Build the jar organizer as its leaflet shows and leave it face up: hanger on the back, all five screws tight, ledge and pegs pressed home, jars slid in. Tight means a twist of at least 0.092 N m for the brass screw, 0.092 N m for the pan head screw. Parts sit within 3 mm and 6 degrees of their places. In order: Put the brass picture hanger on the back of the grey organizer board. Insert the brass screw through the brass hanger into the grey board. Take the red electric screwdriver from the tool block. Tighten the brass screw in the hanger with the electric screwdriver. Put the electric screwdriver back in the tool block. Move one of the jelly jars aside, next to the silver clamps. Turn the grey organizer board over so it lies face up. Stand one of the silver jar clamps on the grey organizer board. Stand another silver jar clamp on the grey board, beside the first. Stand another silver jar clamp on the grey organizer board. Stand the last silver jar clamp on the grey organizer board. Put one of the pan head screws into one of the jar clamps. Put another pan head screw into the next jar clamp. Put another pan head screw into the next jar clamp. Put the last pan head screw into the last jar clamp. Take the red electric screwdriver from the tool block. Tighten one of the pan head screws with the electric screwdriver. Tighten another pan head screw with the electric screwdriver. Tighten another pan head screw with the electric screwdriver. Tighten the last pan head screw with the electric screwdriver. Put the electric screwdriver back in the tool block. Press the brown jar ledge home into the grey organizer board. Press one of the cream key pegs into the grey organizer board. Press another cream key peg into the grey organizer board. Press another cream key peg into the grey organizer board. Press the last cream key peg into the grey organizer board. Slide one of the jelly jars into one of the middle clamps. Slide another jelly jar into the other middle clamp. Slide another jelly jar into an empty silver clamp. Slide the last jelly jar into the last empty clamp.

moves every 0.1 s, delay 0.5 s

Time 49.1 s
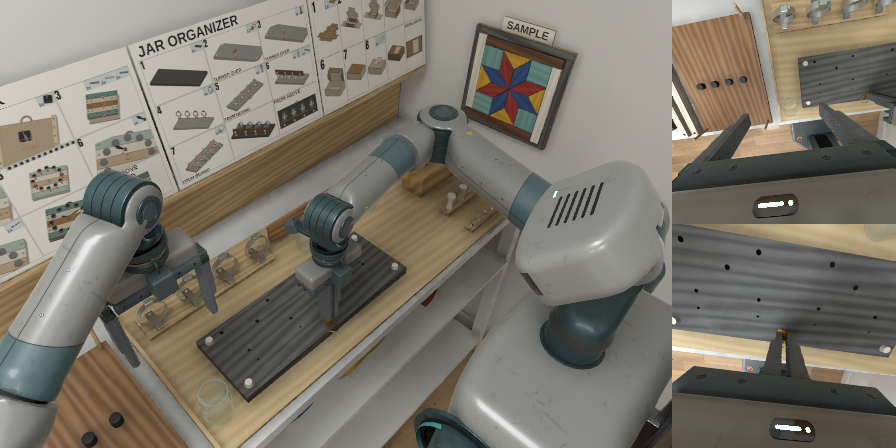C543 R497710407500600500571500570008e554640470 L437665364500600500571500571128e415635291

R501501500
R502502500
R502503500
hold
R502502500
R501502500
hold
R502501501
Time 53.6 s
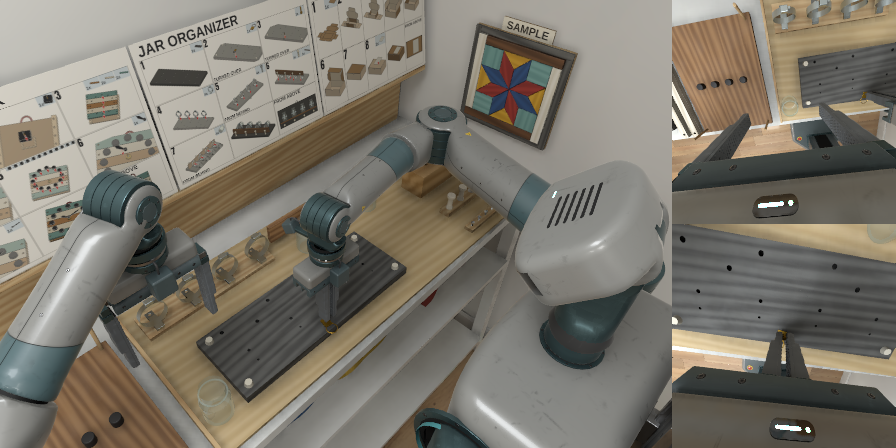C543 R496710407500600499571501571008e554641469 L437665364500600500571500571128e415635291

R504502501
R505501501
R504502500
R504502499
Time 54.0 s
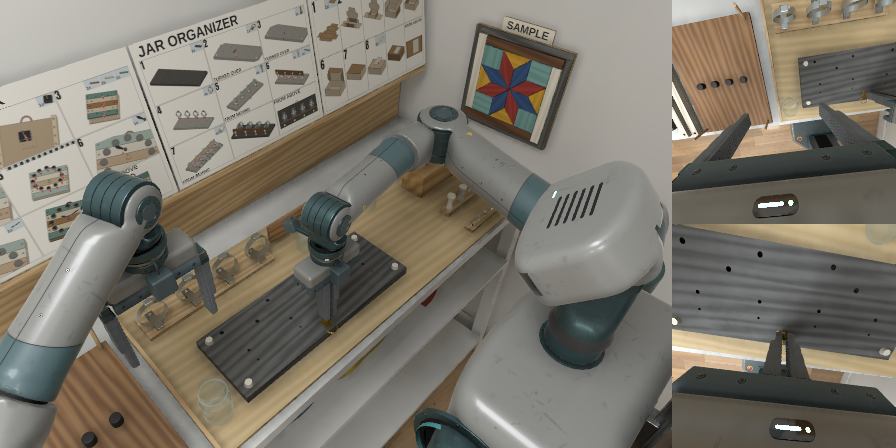C543 R496710408500600499571501571008e555641470 L437665364500600500571500571128e415635291

R504501499
R504502498
R501500499
R501500500
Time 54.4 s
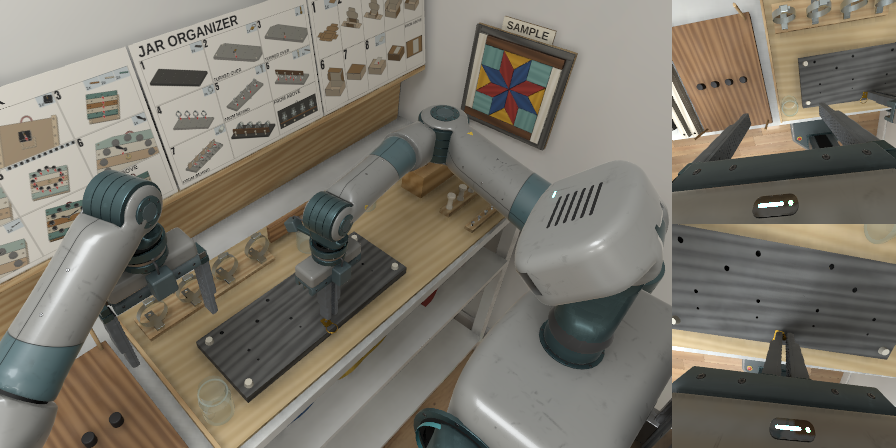C543 R497710408499600499571501571008e555641470 L437665364500600500571500571128e415635291

R500501500
hold
R501502500
R501503500
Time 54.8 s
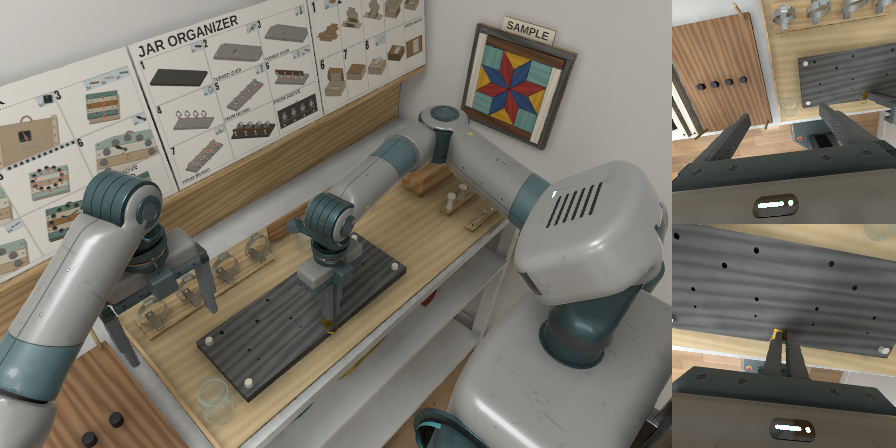C543 R497711408500600499571501571008e555641470 L437665364500600500571500571128e415635291

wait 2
R501502500
hold
R501501500
R502501501
R502501500
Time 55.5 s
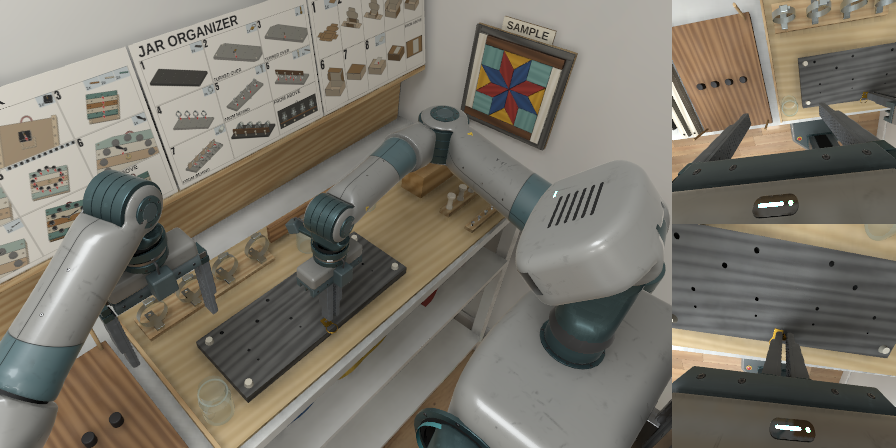C543 R497711408500600499571500571008e555641470 L437665364500600500571500571128e415635291

R501501499
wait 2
R500502500500500500500
R500501501
hold
R501501501
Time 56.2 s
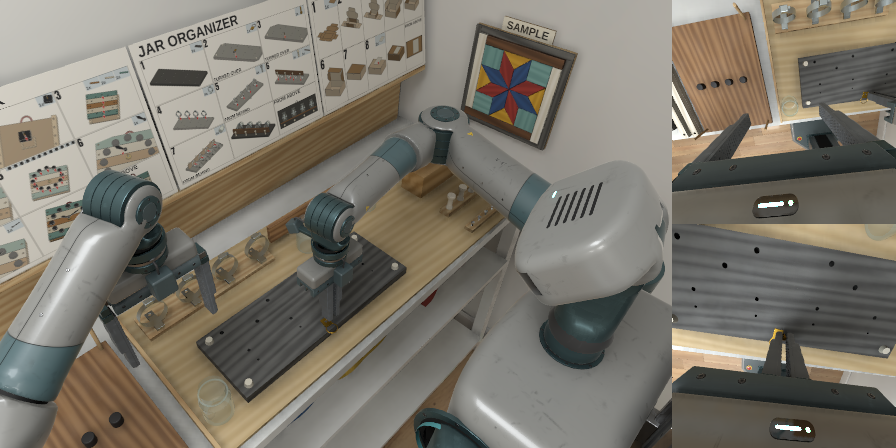C543 R497711408500600499571501571008e555641470 L437665364500600500571500571128e415635291

R502502501
R503501502
R503501501
hold
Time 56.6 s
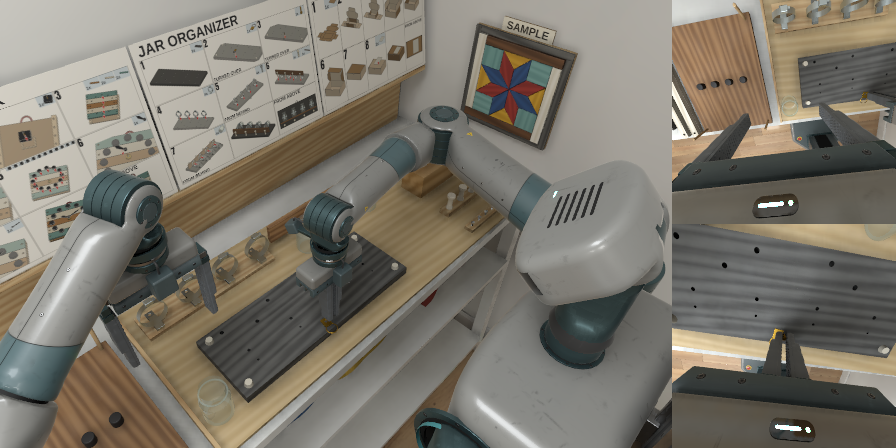C543 R497711408500600500571500571008e555641470 L437665364500600500571500571128e415635291

R504502499
R503502498
R503501498
R502501497
R501501497
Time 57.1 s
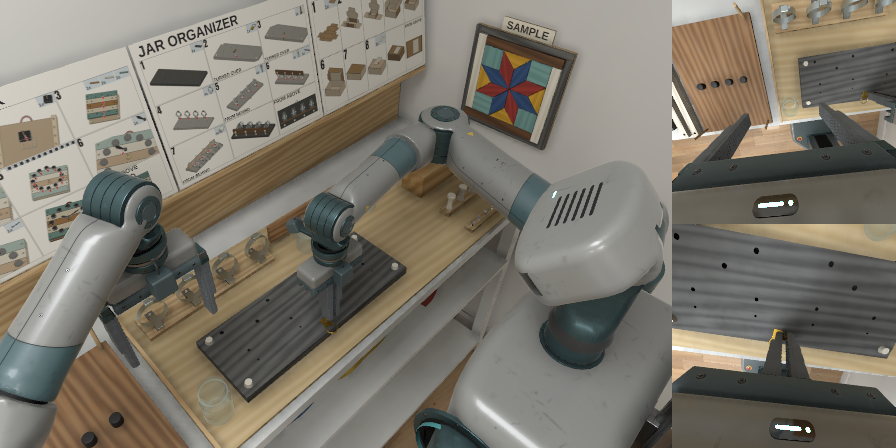C543 R497711408500600499571501571008e556641470 L437665364500600500571500571128e415635291

R500502497
R499501498
R498501499
R498502500
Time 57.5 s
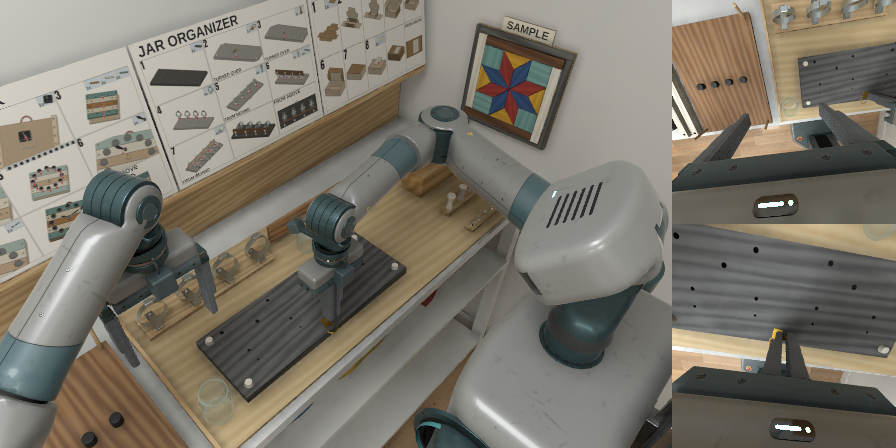C543 R498711408500600500571500571008e555641470 L437665364500600500571500571128e415635291

R498501501
R500500500
R501499500
R502500500
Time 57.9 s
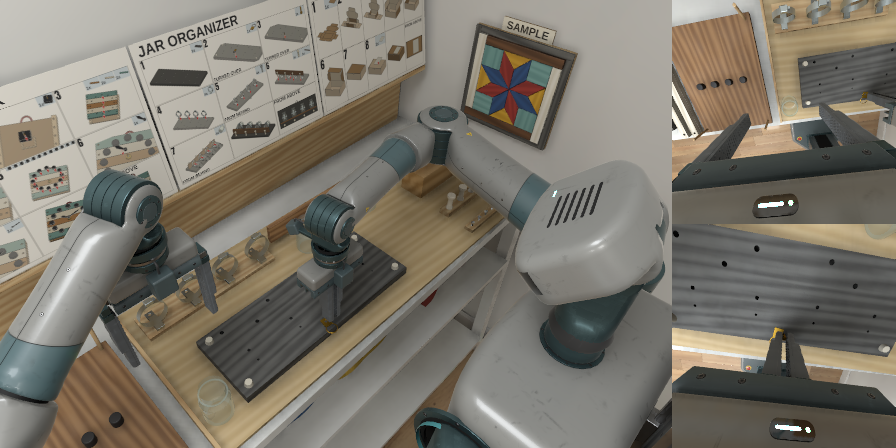C543 R498711407500600500571500571008e554641470 L437665364500600500571500571128e415635291

R502502500500500500500
hold
R501502500
R501502499
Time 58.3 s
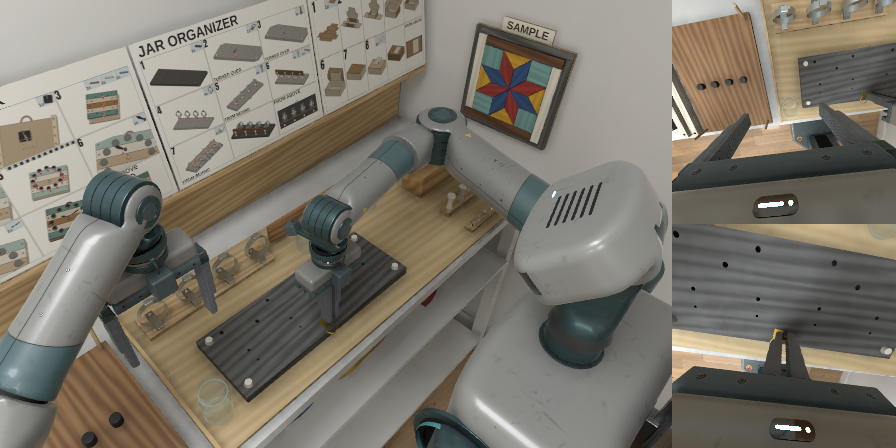C543 R497712407501600499571500571008e554642470 L437665364500600500571500571128e415635291

R501503500
hold
R501503500500500500500
R502503500
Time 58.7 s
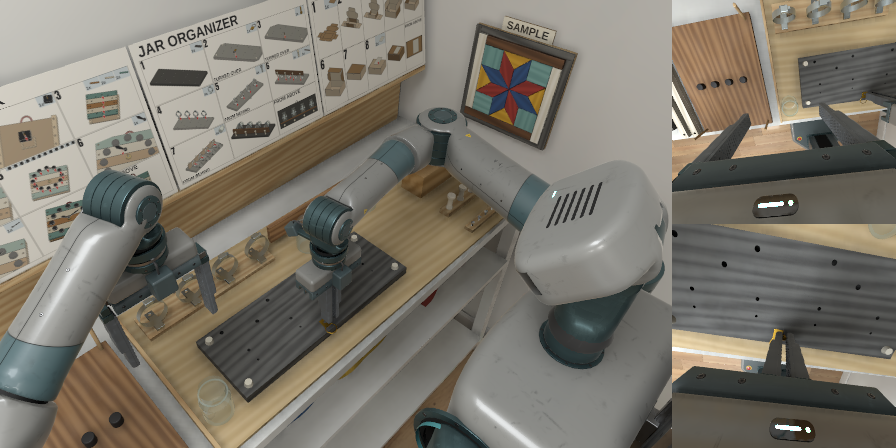C543 R497712407500600499571500571008e554642470 L437665364500600500571500571128e415635291

R502503500
hold
hold
R502502499
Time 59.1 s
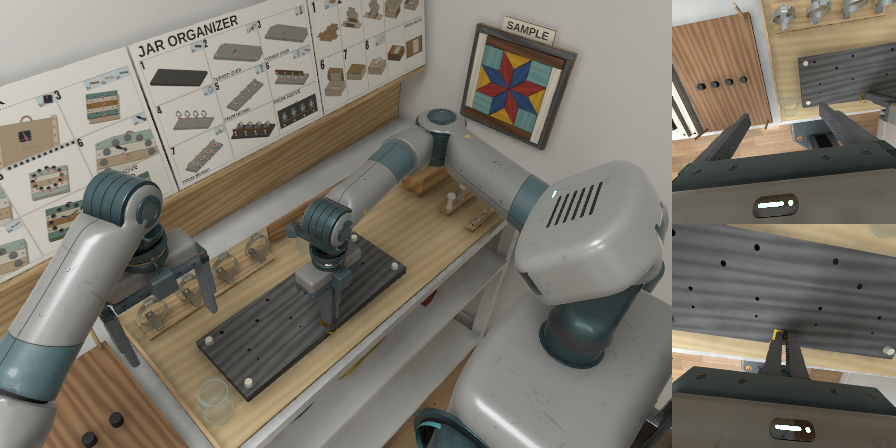C543 R497713407501600500571500570008e554643470 L437665364500600500571500571128e415635291

hold
hold
R502501500
R502502500
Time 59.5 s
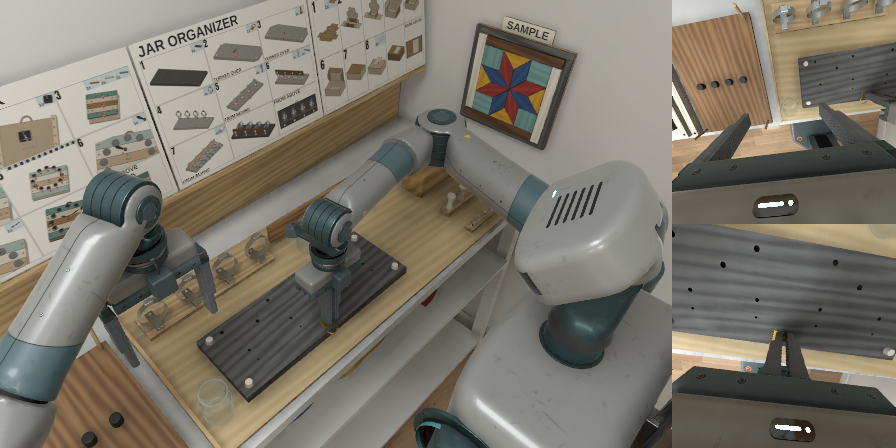C543 R497713407501600500571500570008e554643470 L437665364500600500571500571128e415635291

hold
R502502500501500500500
R502503500
R501503500
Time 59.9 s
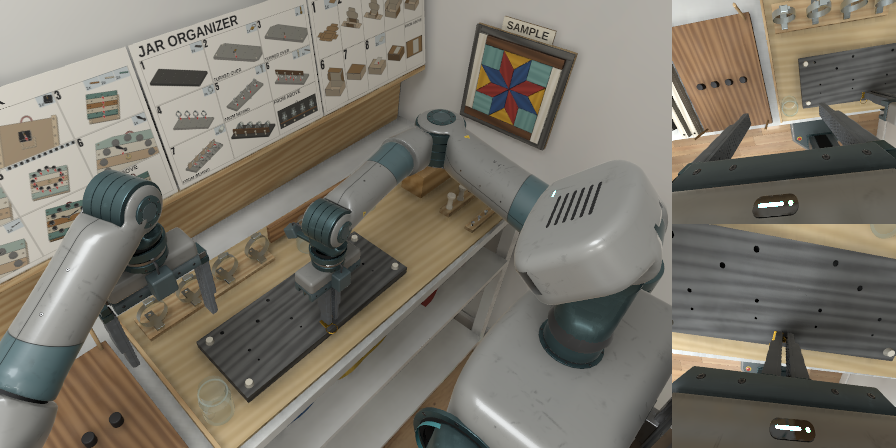C543 R497714407501600500571500570008e554643470 L437665364500600500571500571128e415635291

R501502500
R501501500
hold
hold
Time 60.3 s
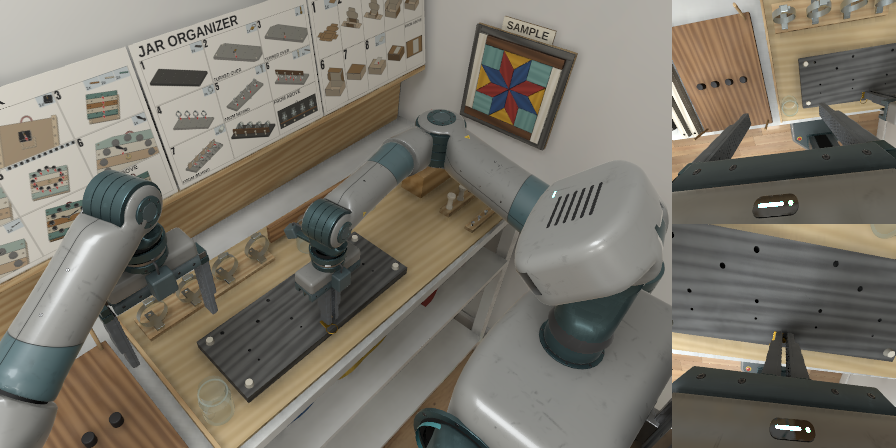C543 R497714407500600500571500571008e554643470 L437665364500600500571500571128e415635291

R501501500
R501499500
R501499500
hold
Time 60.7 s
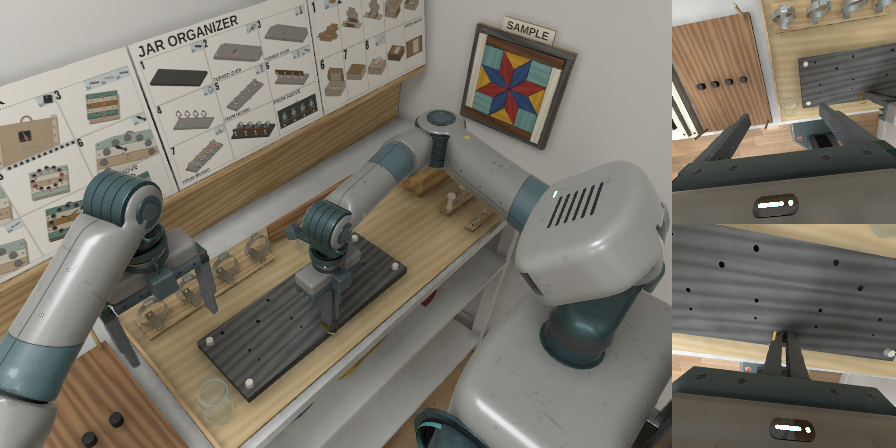C543 R497714407501600500571499571008e554643469 L437665364500600500571500571128e415635291

hold
hold
R501495500
R502492499
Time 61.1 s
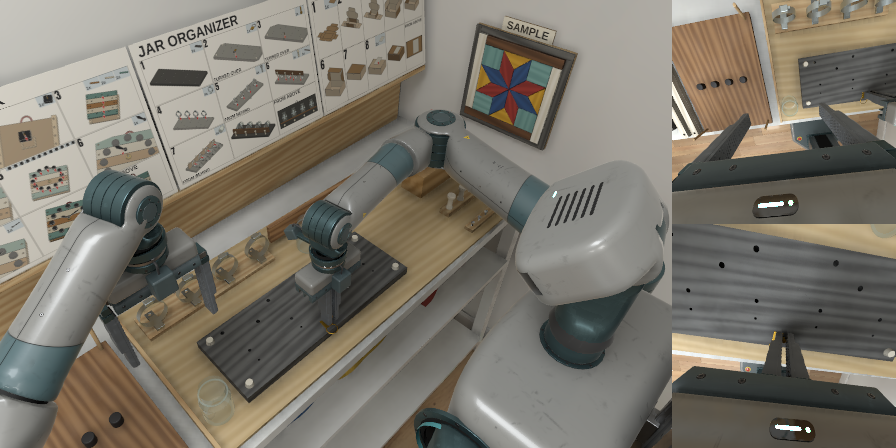C543 R497714407501600500571499571008e554643469 L437665364500600500571500571128e415635291

R502488500
R502486500
R501485500
R501484500
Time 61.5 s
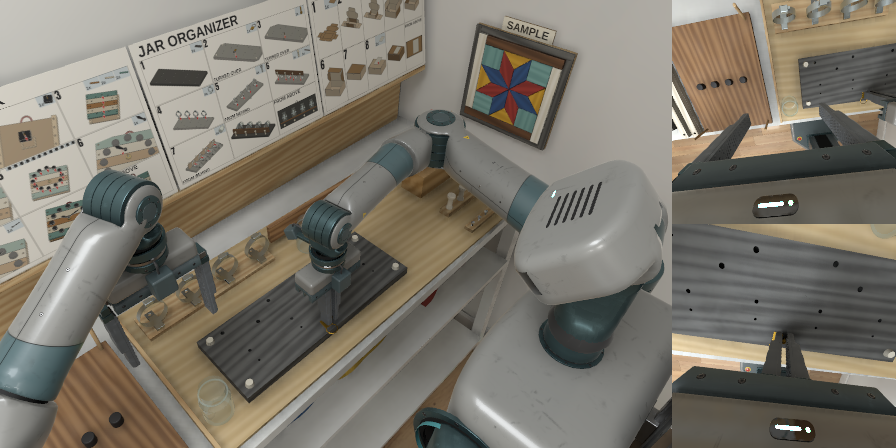C543 R497714407501600500571499571008e554643469 L437665364500600500571500571128e415635291

hold
R501493500
R501494500
R501495500
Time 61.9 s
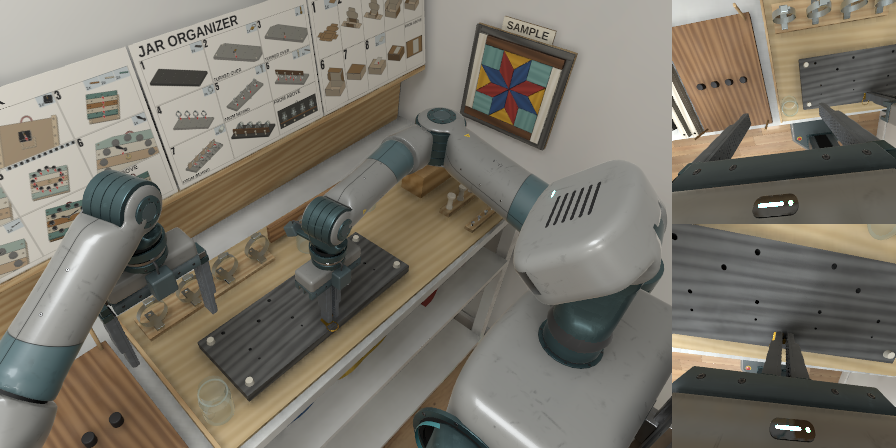C543 R497712407501600500571499571008e554642470 L437665364500600500571500571128e415635291

hold
hold
hold
R502501500
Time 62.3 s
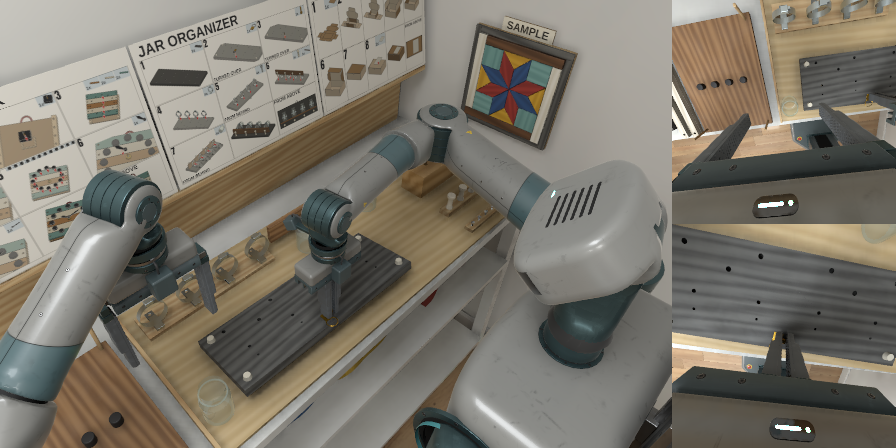C543 R497708407501600500571500570008e554640470 L437665364500600500571500571128e415635291

R502505500
R502507500
R501508500
R501506501
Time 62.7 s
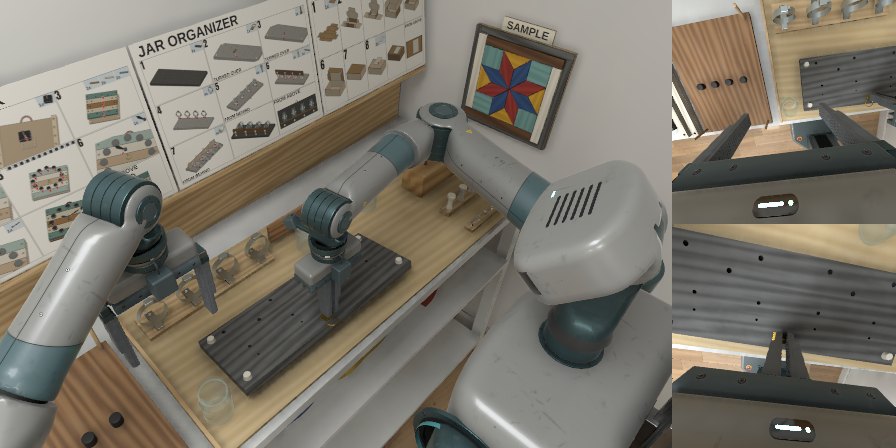C543 R497707407501600501571499571008e554639469 L437665364500600500571500571128e415635291

R501505501
R501504500
R501503500
hold
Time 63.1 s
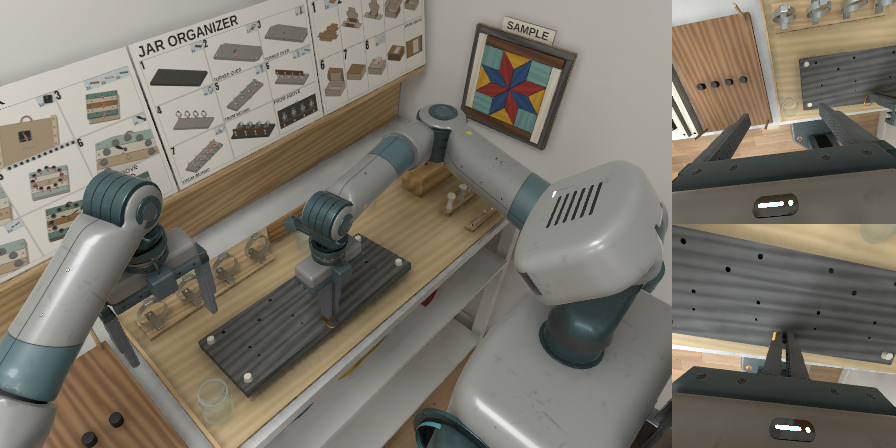C543 R497709407501600501571499571008e554640469 L437665364500600500571500571128e415635291

R501499500
hold
hold
hold
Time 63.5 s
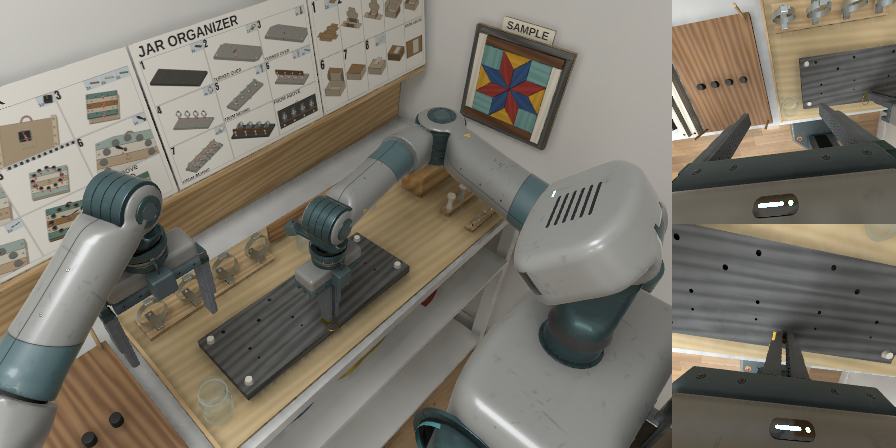C543 R497712408501600501571499571008e554642469 L437665364500600500571500571128e415635291

hold
hold
R501499499
R502500499
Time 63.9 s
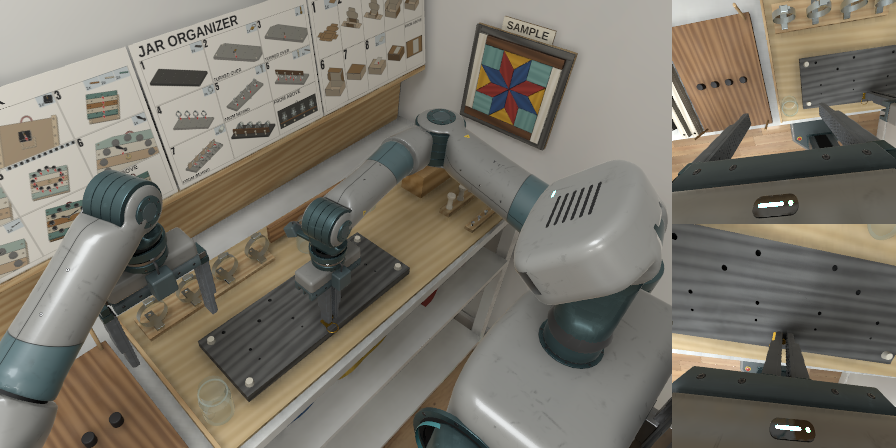C543 R497713408501600500571499571008e554643469 L437665364500600500571500571128e415635291

R502501499
R502501500
hold
R501499500
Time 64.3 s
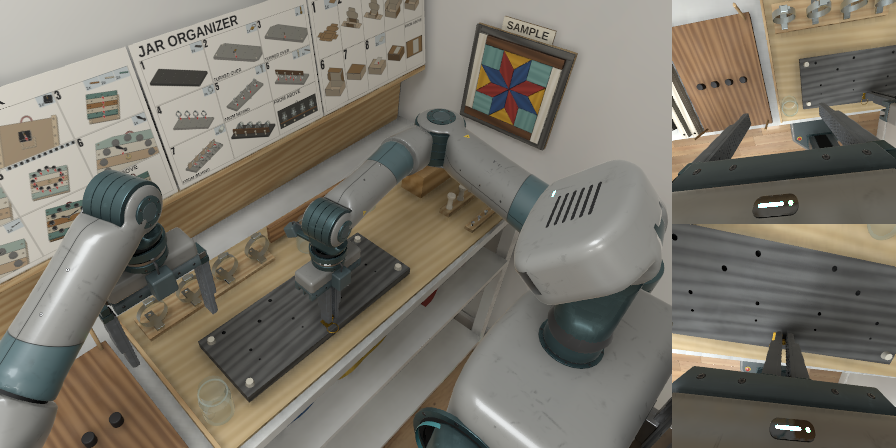C543 R497713408501600501571499571008e554643469 L437665364500600500571500571128e415635291

hold
hold
hold
R501498500
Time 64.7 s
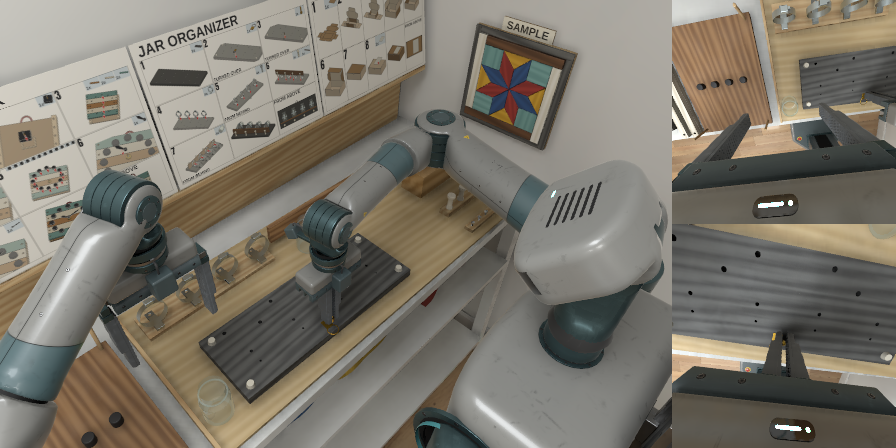C543 R497714407500600501571499571008e554643469 L437665364500600500571500571128e415635291

hold
hold
hold
hold
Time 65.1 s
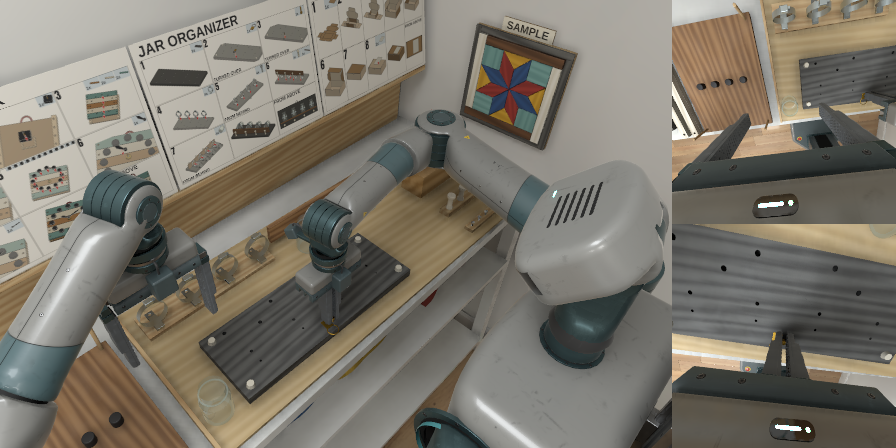C543 R497714407501600501571499571008e554643469 L437665364500600500571500571128e415635291

hold
hold
hold
R502498500500500500514
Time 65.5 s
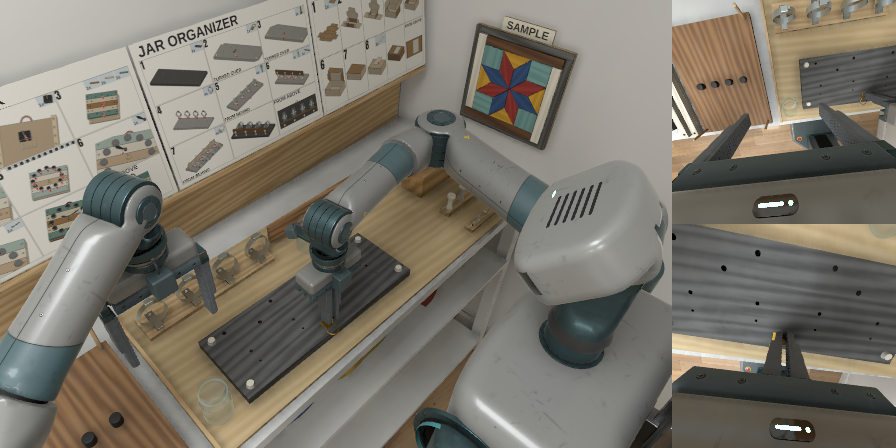C543 R497713407501600500571499571008e554643469 L437665364500600500571500571128e415635291

R502499499500500500512
R502499499
hold
hold
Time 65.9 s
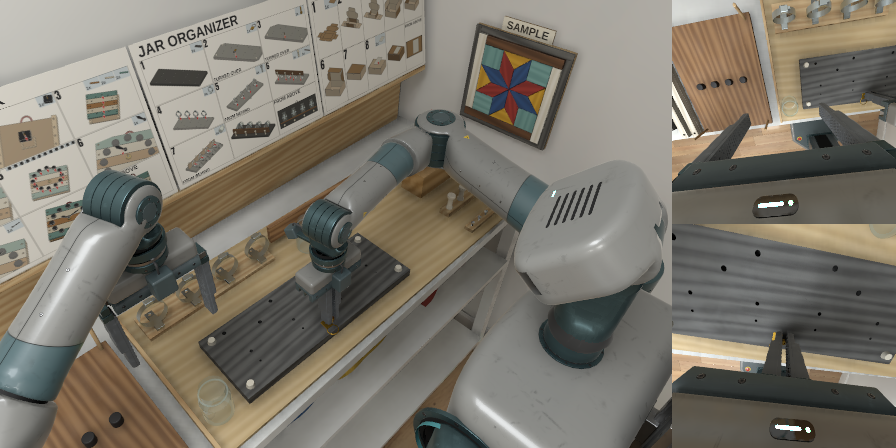C543 R497713407501600501571499571008e554643469 L437665364500600500571500571128e415635291

R501495500
R501489501
R501483501
R501481500
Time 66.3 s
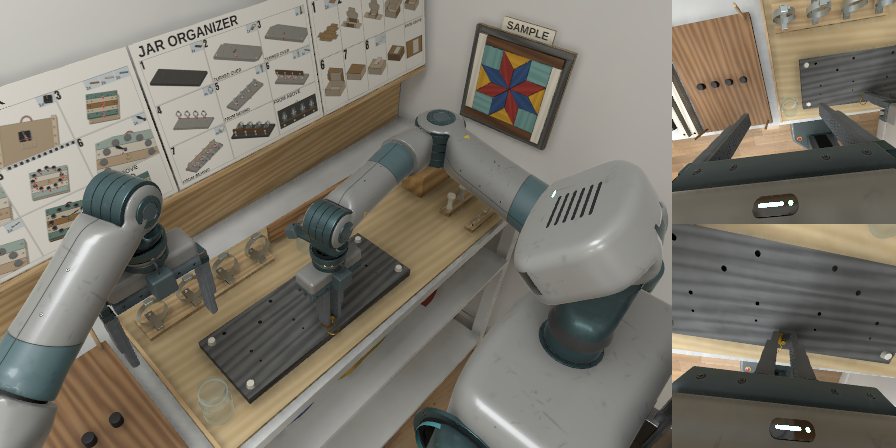C543 R497713407501600501571499571020e554643469 L437665364500600500571500571128e415635291

R501484500
hold
hold
hold
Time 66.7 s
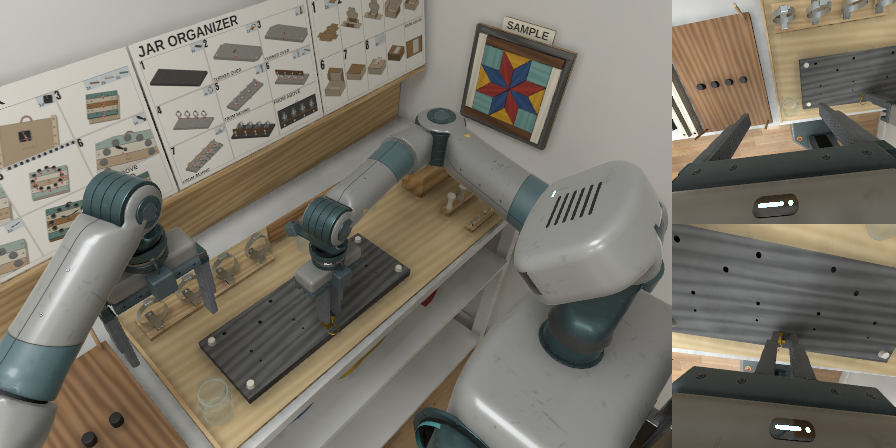C543 R497711407501600501571499571020e554642469 L437665364500600500571500571128e415635291

R501499500500504500500
R501499500500509500500
R502499499500515500500
R502499499500519500500
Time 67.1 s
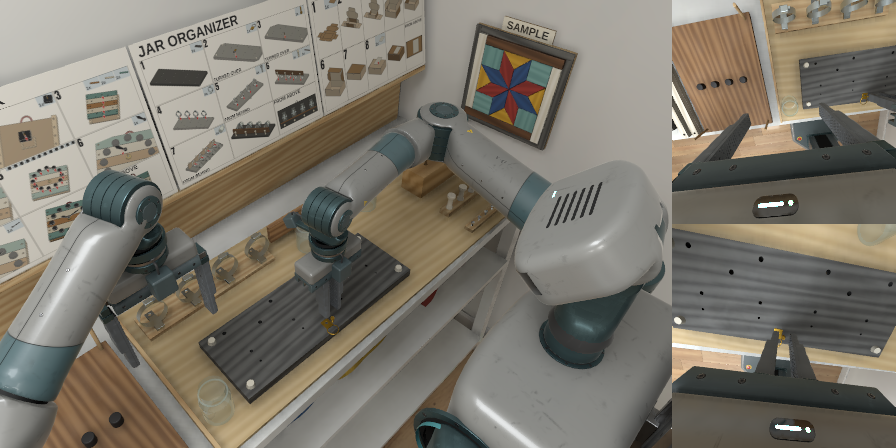C543 R497707407501600501571499571020e554639469 L437665364500600500571500571128e415635291

R502500499500521501500
R502500499500522501500
R502500499500523501500
R502499499500523500500
R502499499499522500500
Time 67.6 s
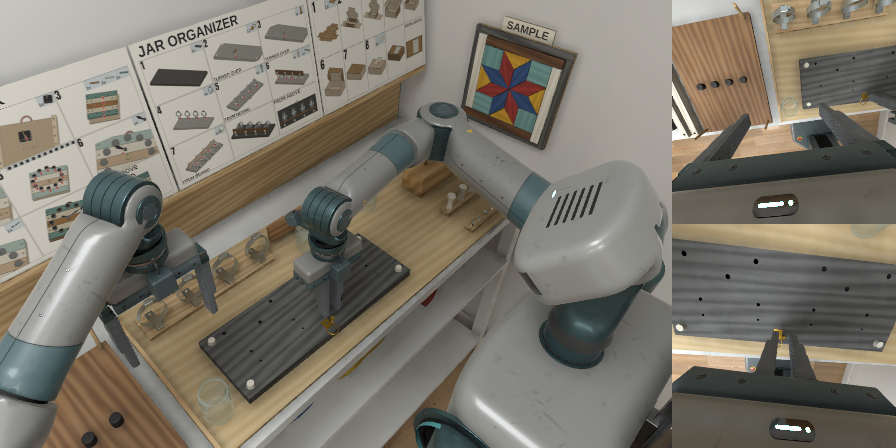C543 R497707407501600500577499563020e554639469 L437665364500600500571500571128e415635291

R502499499499522500500
R502500499500522500500e501499501
R502500499500522500500
R502500499500522501500
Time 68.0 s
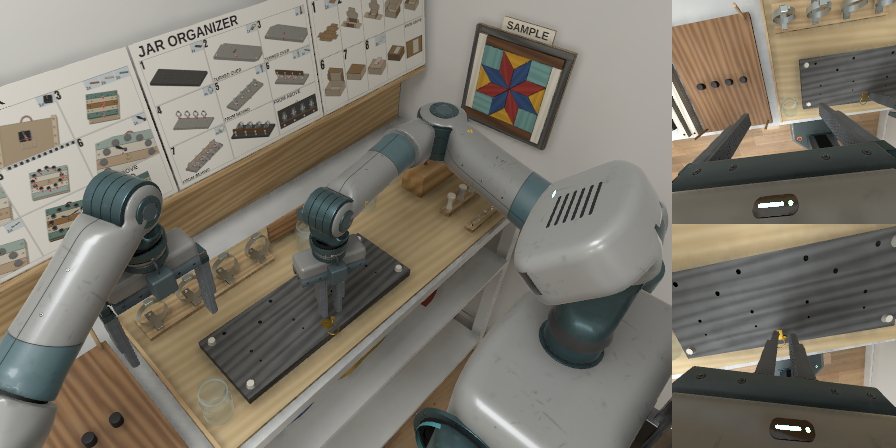C543 R497707407500600500592499540020e554639469 L437665364500600500571500571128e415635291

R503500500500522501500
R503500500500522500500
R502499500500522500500
R502499499500522500500
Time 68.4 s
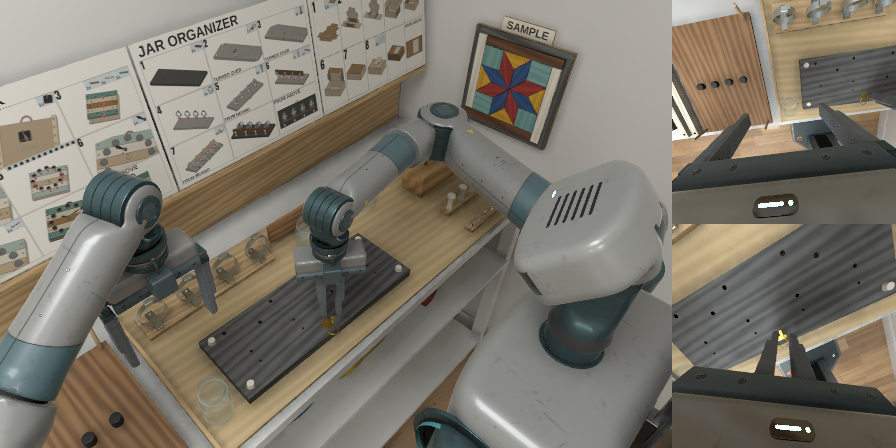C543 R497707407501600500599499513020e554639470 L437665364500600500571500571128e415635291

R502499499500522500500
R502500499500522500500e499497499
R502500499500521500500
R502500499500518501500
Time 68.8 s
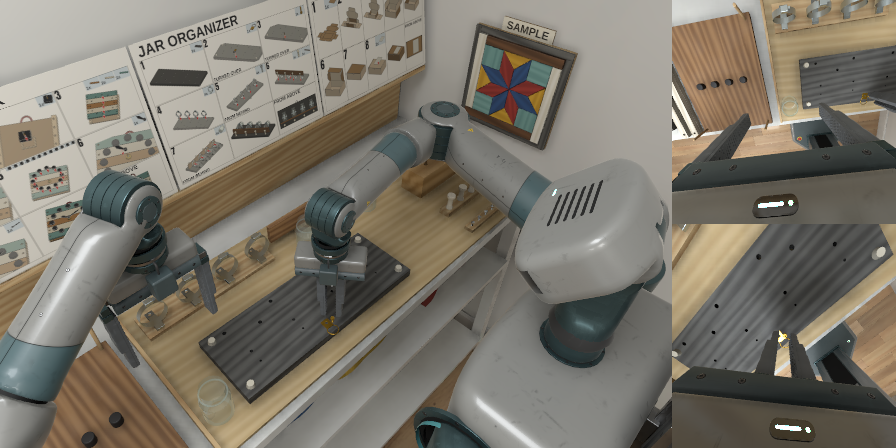C543 R498707407500600500599500485020e555639470 L437665364500600500571500571128e415635291

R502499499500513501500
R501499500500507500500
R501499500500503500500
hold
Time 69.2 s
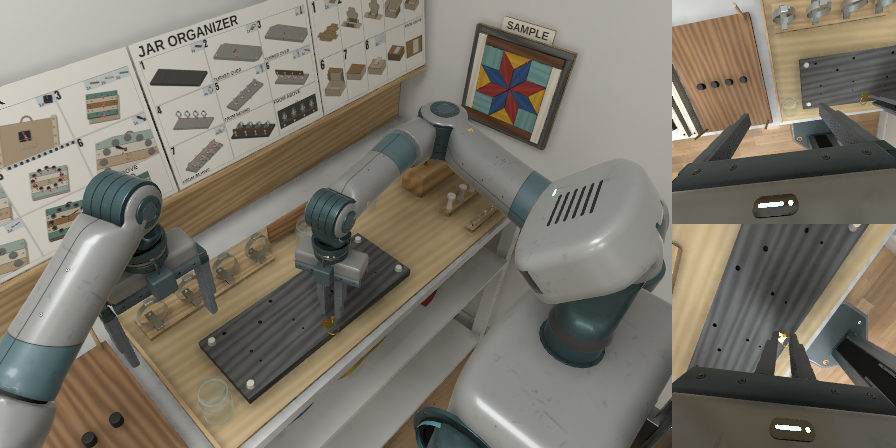C543 R498707406500600500591500458020e554638470 L437665364500600500571500571128e415635291

hold
hold
R501505500
R501511500
